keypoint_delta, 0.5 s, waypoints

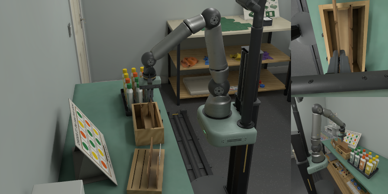R -8 818 1512, 0 100 0, -99 0 -10, 2. Base. Camera 1032, -2 47 88, 100 4 0

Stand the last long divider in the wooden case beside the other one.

R496516537498501489507501490
